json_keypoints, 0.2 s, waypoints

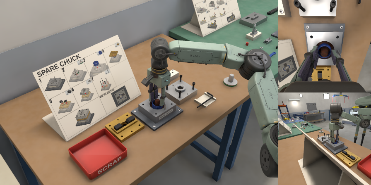R 746 51 80, 0 -1 -100, -100 -1 0, 39. Base. Camera 81 730 880, 59 -51 -63, -66 -75 -1
{"arm": {"points": [746.4, 51.6, 199.7, 775.8, 50.8, 79.7, 717.1, 50.5, 79.7]}, "base": [0.0, 0.0, 0.000]}

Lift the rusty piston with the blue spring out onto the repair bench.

{"arm": {"points": [746.4, 51.6, 199.9, 756.4, 50.8, 79.9, 736.4, 50.7, 79.9]}, "base": [0.1, -0.1, 0.000]}
